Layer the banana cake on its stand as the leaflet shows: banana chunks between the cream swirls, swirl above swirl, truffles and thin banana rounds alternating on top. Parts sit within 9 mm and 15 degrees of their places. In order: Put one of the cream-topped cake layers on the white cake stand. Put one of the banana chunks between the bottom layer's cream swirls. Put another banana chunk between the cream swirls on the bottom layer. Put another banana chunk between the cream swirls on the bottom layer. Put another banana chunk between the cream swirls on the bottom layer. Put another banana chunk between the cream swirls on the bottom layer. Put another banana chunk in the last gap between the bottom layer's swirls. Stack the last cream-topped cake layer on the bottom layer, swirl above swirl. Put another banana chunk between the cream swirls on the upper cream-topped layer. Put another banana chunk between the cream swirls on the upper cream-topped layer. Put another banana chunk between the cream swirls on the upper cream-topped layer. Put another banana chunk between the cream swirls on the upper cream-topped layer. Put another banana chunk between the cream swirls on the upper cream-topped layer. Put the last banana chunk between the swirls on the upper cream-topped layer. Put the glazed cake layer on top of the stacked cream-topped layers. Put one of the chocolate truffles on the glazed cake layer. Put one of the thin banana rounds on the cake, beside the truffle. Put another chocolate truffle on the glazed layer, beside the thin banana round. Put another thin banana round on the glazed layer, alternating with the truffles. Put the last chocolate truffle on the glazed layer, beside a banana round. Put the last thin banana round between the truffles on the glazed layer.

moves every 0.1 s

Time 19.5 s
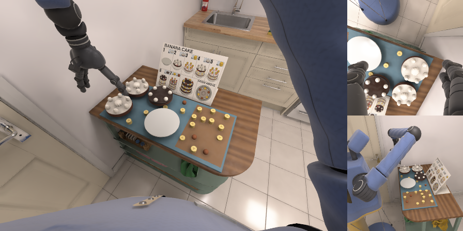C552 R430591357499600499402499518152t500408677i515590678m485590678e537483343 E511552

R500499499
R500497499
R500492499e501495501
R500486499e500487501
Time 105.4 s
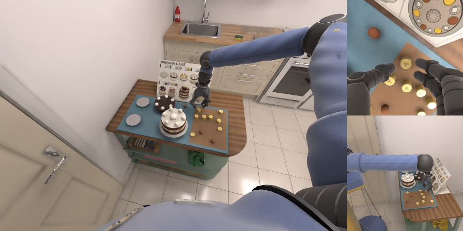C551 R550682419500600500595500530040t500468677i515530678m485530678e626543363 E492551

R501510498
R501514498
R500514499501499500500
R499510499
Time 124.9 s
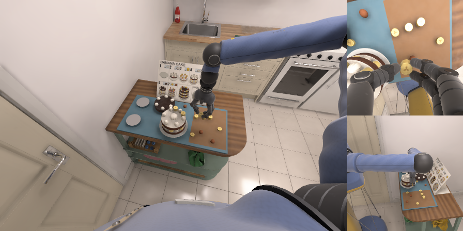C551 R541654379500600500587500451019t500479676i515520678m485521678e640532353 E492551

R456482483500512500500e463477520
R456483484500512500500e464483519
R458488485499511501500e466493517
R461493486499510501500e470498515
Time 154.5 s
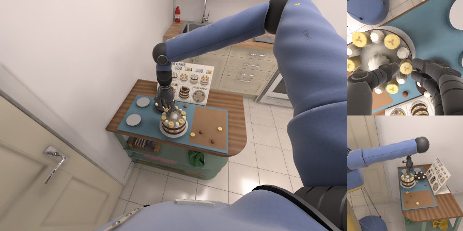C551 R492658390500600500428500569026t500475676i515523677m485524678e589529376 E492551

R499488499t500499500i500501500m500501500
R499485498
R499488498
R500493498
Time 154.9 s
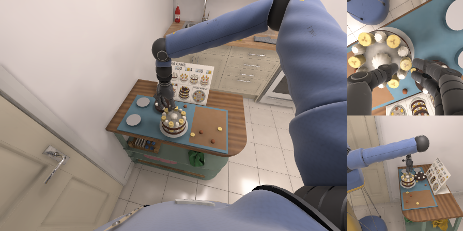C551 R492654390499600500428499569028t500474676i515524677m485524678e590527375 E492551

R500496499
hold
R499499499
hold
Rt500495500i500505500m500505500
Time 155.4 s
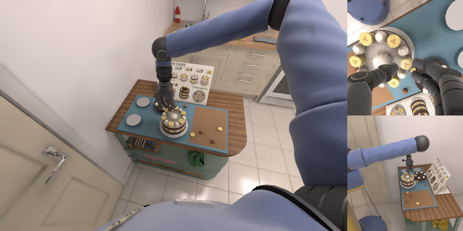C551 R492653390500600500428500569028t500474676i515524677m485524678e590526375 E492551

R499497499t500487500i500513500m500513500
R499495501501499499500t500479500i500521500m500521500
R498493504t500475500i500525500m500525500e496495500
R497492507500498500500t500474500i500527500m500527500e499493499
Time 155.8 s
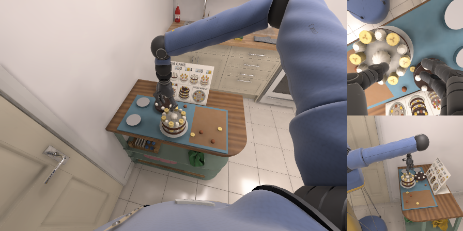C551 R491651391500600501427500568076t500450677i515548678m485548678e589525375 E492551

R497493511500497500500t500476500i500527500m500527500
R497494514500496500500t500475500i500523500m500527500
R497496515500495500500t500473499i500525500m500522500
R497497515500494500500t500473497i500527497m500522498
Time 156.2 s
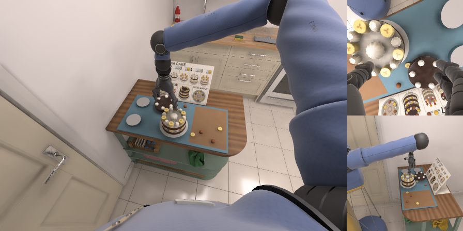C551 R490649398500600500422500563142t500416677i515581678m485580679e588523375 E492551

R496498515500494500500t500478494i500526493m500524493
R496499516501494500500t500486495
R496500516501494500500t500493497i500508496
R496501515500495500500t500496498e490501502
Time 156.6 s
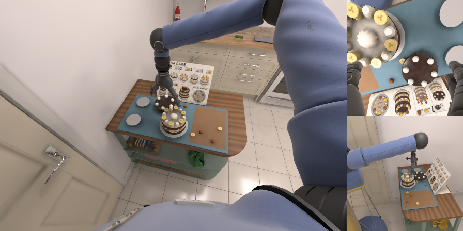C551 R489649406500600500417500555152t500398671i515601672m485600672e585523375 E492551

R496502515500495500500t500497498
R496502515501494500500t500499499
R497503515501494500500
R497504515501494500500
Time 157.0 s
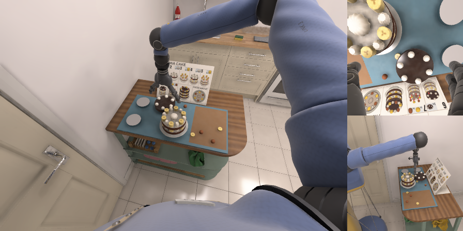C551 R488651413500600500412500548152t500397670i515601672m485601672e582523376 E492551

R497505514500494500500
R497505514500495500500
R496506514501495500500
R497507513501494500500e489503502
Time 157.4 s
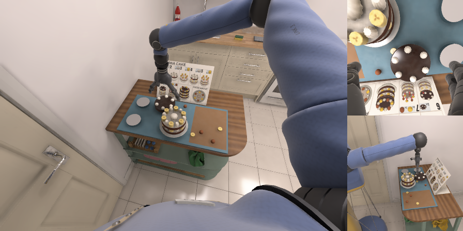C551 R487655419500600500408500540152t500397670i515601672m485601672e578525377 E492551

R497508512501494500500
R497509512501495500500
R497511511500495500500
R498511510500494500500
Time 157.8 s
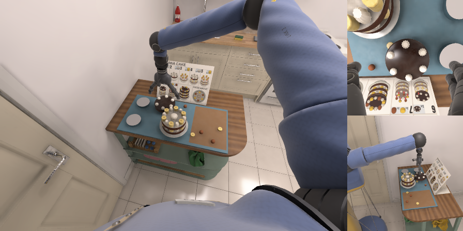C551 R486660425500600500405500532152t500397670i515601672m485601672e573527378 E492551

R498513508501494500500
R497514507501494500500
R498514506501494500500
R498513504501495500500
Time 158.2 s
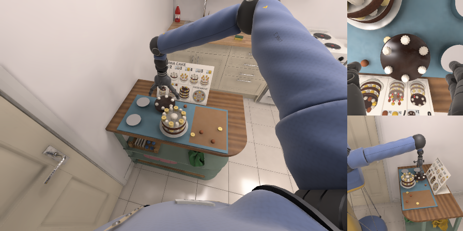C551 R485666429500600500403500523152t500397670i515601672m485601672e570531378 E492551

R499514502500495500500
R499513502500496500500
R499510501501497500500e493506501
R499507499
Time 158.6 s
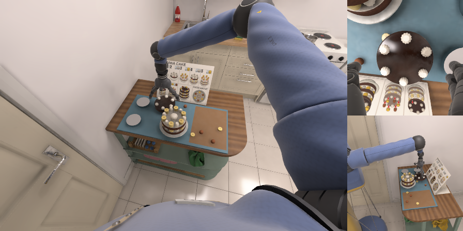C551 R485672430500600500401500517152t500397670i515601672m485601672e568534379 E492551

R499504499
R499502499500500500500
R499500499
hold
hold
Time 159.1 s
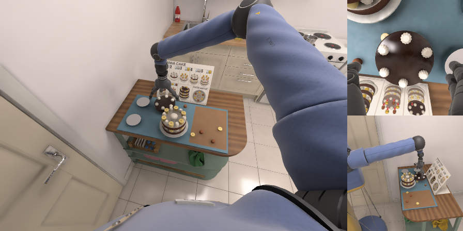C551 R485673430500600500401500517152t500397670i515601672m485601672e567535379 E492551

R499504499
R499510499
R499516498
R500520498
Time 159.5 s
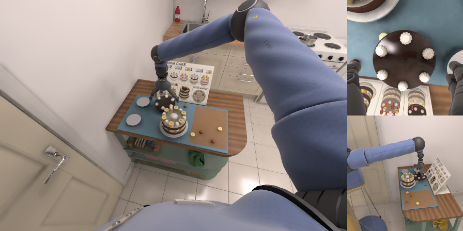C551 R485678430500600500401500517152t500397670i515601672m485601672e566538380 E492551

R500519499
R499515499
R499509498
R499504498
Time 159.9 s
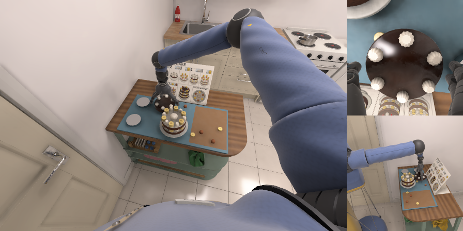C551 R485685430500600500401500517152t500397670i515601672m485601672e565543380 E492551

hold
hold
hold
Rt500507504i500494503m500494503
hold
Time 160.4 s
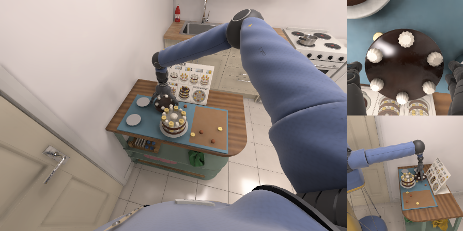C551 R485686430500600500401500517152t500400672i515599673m485598673e565544380 E492551

Ri500494503m500495503
Rt500504502i500496502m500497502
Rt500503502i500497502m500497502
Rm500496503
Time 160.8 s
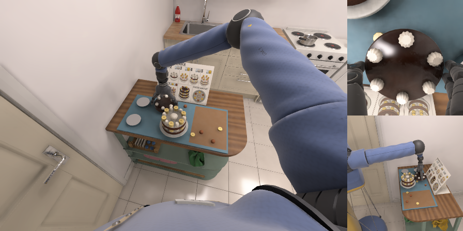C551 R485686430500600500401500517152t500405675i515594676m485594676e565544380 E492551

Rt500503502i500498502
R499499499t500499499i500497502m500495501
Ri500495502m500493501
Ri500494501
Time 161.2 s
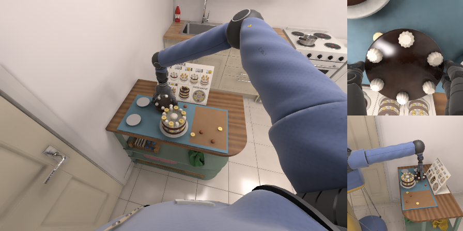C551 R485686430500600500401500517152t500404674i515589678m485587678e565544380 E492551

Rm500495500
Ri500496500m500501500
Ri500496500
Ri500496500
Rt500508504i500499501m500497501
Rt500514506i500495502m500492502
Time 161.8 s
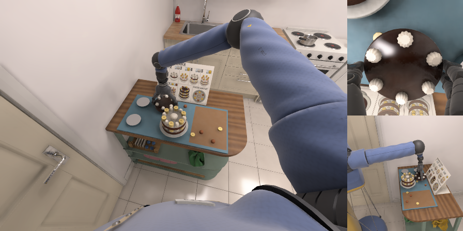C551 R485686430500600500401500517152t500404674i515585678m485587678e565544380 E492551

Rt500519507i500490503m500487503
R499499499t500518506i500486504m500487503
R499496499t500516505
R499491499e499494500
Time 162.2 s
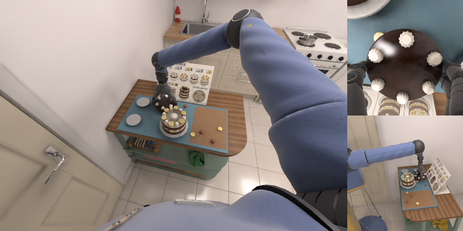C551 R485686430500600500401500517151t500410677i515583679m485584679e565544380 E492551

R500481499500501500500
R500469498500502500500i500488503
R501458495500505500500
R502450491499508500500t500512503i500488502m500489502
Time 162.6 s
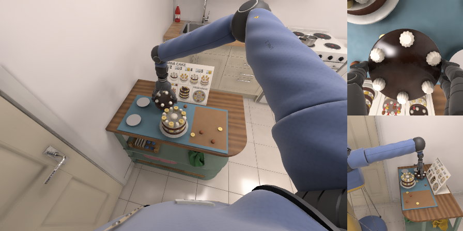C551 R486677429500600500402500519146t500413678i515581680m485581679e569536379 E492551

R504448485499510500500e514474496
R506450479500512500500e518471494
R508454473500512500500
R510458467499512499500t500512503i500489502m500490502
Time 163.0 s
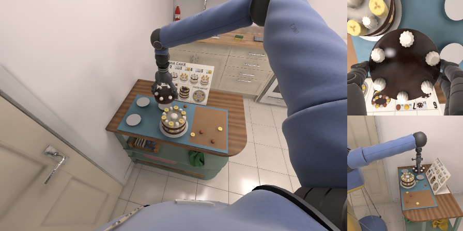C551 R488653421499600501407499537140t500415678i515578680m485578680e579523376 E492551

R512465461499512499500
R514472456499512500500t500511502i500488502m500490502e527487492
R516480453499511500500e527491492
R516488450499511499500i500488501m500489501e526497493
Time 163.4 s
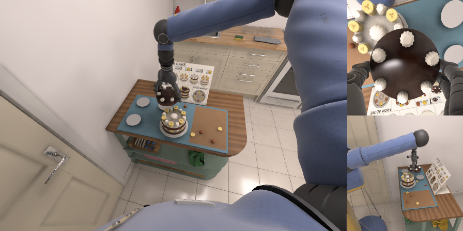C551 R495641403499600501415499553136t500418678i515577680m485577680e592516372 E492551

R515497451498511499500t500511501i500488501e523504495
R514506455498511500500e520508496
R512513463499509500500t500513502i500489501m500491501e514512498
R508517473499506499500t500513502i500488501m500490501e509515501
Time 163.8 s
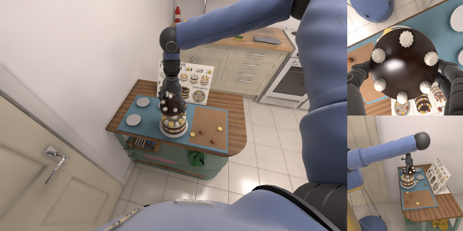C551 R501642386500600501424499565133t500419677i515574680m485574680e601518371 E492551

R504515484499504500500e504513501
R501511492
R500506496
hold
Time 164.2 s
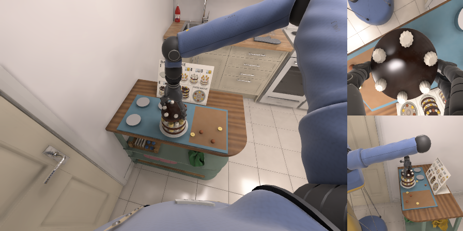C551 R503648380500600500427500569129t500421677i515572680m485572680e602522371 E492551

Rt500513502i500488501m500489501
hold
hold
R498502499500500499500t500510501
R498506498t500509501i500490501m500492501
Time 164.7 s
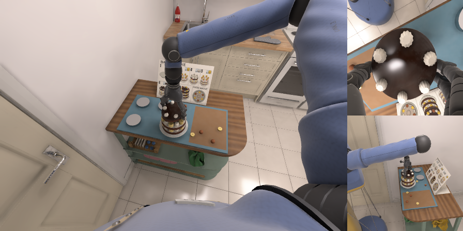C551 R502649380500600500427500569125t500423677i515571680m485571680e601522371 E492551

R498508498t500508501i500491501
R499507499i500492500m500493500
R499505499m500494500
R499503498t500507501i500493500
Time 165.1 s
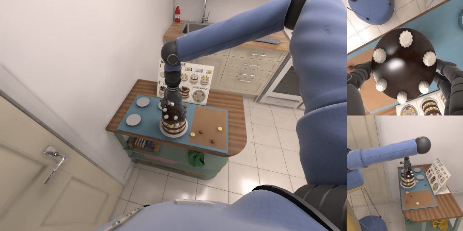C551 R502653380500600500427500569125t500423677i515570679m485570679e600525372 E492551

R499500498i500494501
hold
Rm500495501
hold
R499499499t500505501i500495501m500496501
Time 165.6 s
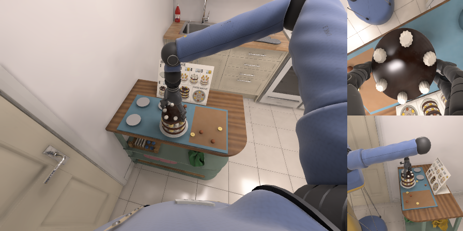C551 R502654379500600500427500569125t500423677i515570679m485570679e600525372 E492551

Rt500502500i500498500m500498500
Rt500499500i500501500m500501500
Rt500498500i500502500m500502500
Rt500497500i500503500m500503500
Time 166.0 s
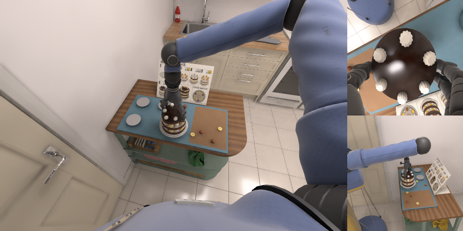C551 R502654380500600500427500569129t500421677i515572679m485572679e600526372 E492551

Rt500496500i500504500m500504500
Rt500490500i500512500m500512500
Rt500486498i500516498m500516498
Rt500489498i500516497m500515497
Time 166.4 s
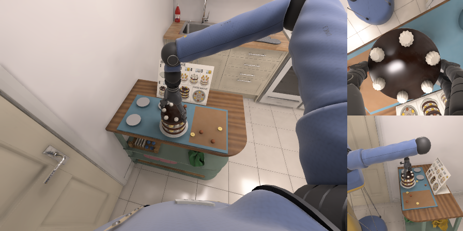C551 R502654380500600500427500569152t500410676i515584679m485584679e600526372 E492551

Rt500495499i500510497m500510497
Rt500498499
hold
R499498499
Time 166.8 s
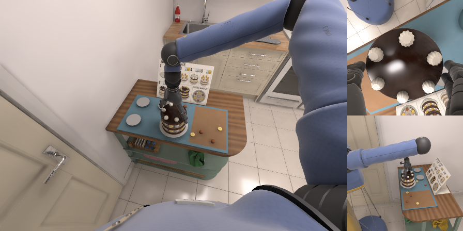C551 R502654380500600500427500569152t500404675i515593676m485594676e600526372 E492551

R499493499i500501500
R499487499
R499479498e506486496
R499473498
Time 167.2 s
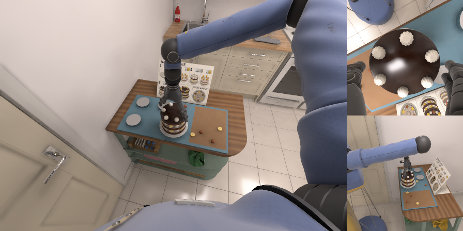C551 R502649379500600500427500569152t500404674i515595676m485594676e601522371 E492551

R499477499
R499486499
hold
R499497499
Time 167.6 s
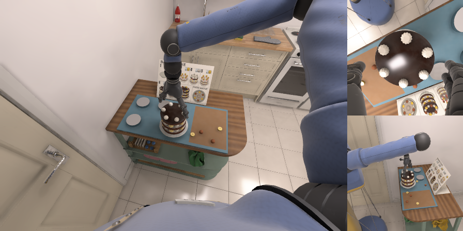C551 R502642380500600500427500569152t500404674i515595676m485594676e602518370 E492551

hold
hold
R499495499t500507503i500495502m500497502
R500492501t500515503i500487502m500489502
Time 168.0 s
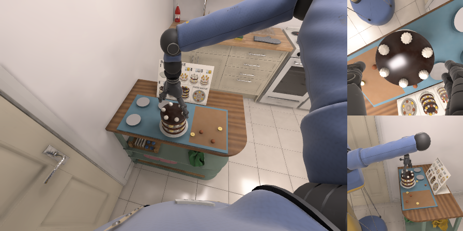C551 R502641380500600500427500569152t500405675i515594676m485594676e602517370 E492551

R502489506t500513502m500489502
R505488511t500509500i500489500m500489500
R509492519t500508500i500488500m500489500
R511499525i500488500m500489500e510500497
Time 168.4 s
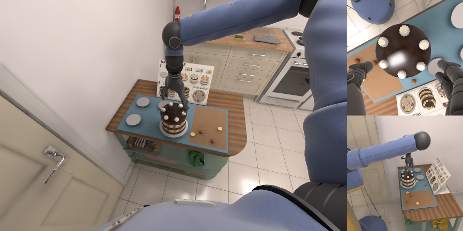C551 R505637385500600500427500569135t500420677i515577678m485578678e605515369 E492551

R512505527t500506500i500488500m500488500e509502498
R511508526t500505500i500488500m500488500
R511511525501500500500t500506500i500488500m500488500
R511512524t500508500i500488500m500488500
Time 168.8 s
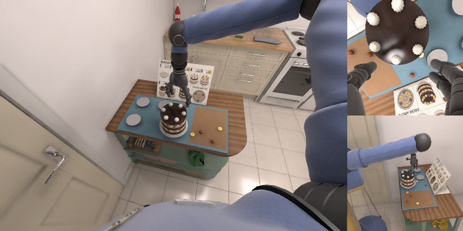C551 R510641397500600499427500569112t500428677i515562678m485563678e607518368 E492551

R511514523t500509499i500488500m500488500
R511515523t500509499i500488500m500488500
R510516522t500509500i500488500m500488500e500510502
R510518521t500509500i500488500m500488500
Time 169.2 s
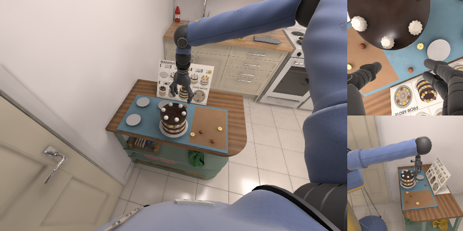C551 R515649408500600500427500569087t500439676i515547678m485549678e607522369 E492551

R509518521t500510500i500488500m500488500
R509519521t500510500i500488500m500488500
R509520519t500512500i500495500m500489500
R509522518t500512500i500495500m500495500
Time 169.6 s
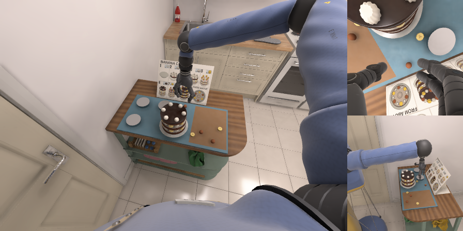C551 R520658418500600500427500569061t500452677i515534678m485535678e607528370 E492551

R508522517t500512500i500496500m500496500e495514504
R506523516t500512500
R505524514t500502500i500497500m500496500
R506526512t500508498i500492498m500491498
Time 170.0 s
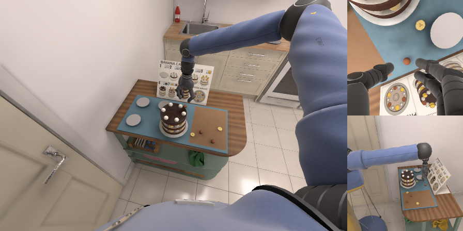C551 R523670426500600500427500569044t500465677i515531678m485531678e604535372 E492551

R505525510t500502500i500499500m500498500
R503523507t500509498i500495499m500496499e494515503
R502520503t500500501i500504501m500505501
R500515502
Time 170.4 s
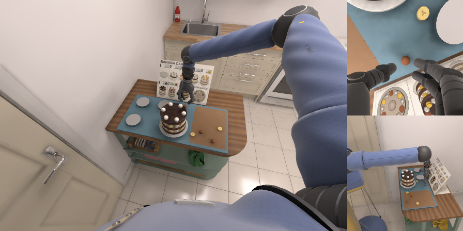C551 R525680429500600500427500569034t500470675i515527677m485527677e602541373 E492551

R499509500m500504501
R499505499
hold
R499499499
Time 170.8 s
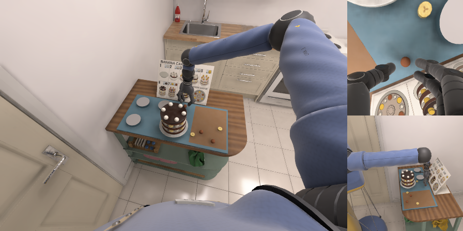C551 R525683430500600500427500569040t500468677i515530678m485530678e602543373 E492551

hold
hold
R499504498
R499511498
R499516499
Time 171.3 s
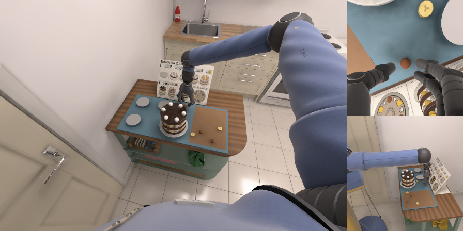C551 R525686430500600500427500569040t500468677i515530678m485530678e601545374 E492551

R499516499
R499512498
R500506498
R500502499500500500500
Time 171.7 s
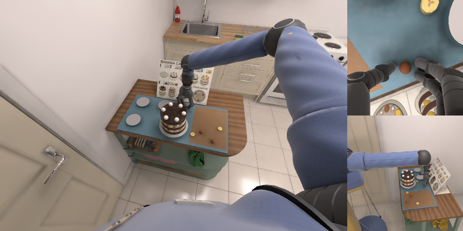C551 R525692429500600500427500569040t500468677i515530678m485530678e600549374 E492551

hold
hold
Rt500508500i500492500m500491500
Rt500512500i500488500m500488500
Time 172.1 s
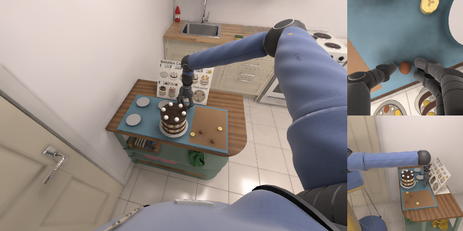C551 R525692430500600500427500569038t500469677i515529678m485530678e600549374 E492551

R500500498t500512500i500488500m500487500
Rt500502499i500498499m500496499
Rt500504498i500497499m500494498
Rt500507497i500494498m500493497
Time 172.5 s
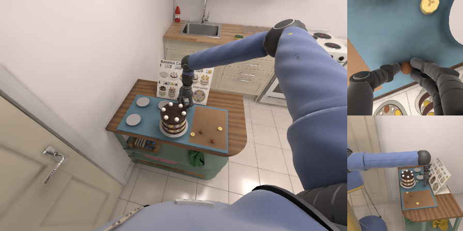C551 R525692430500600500427499569019t500479676i515520678m485521678e600549374 E492551

R500496499t500508498m500492498e495498503
R499490499500500499500i500494498m500495499
R498481499t500506498
R499472497i500495499m500494499
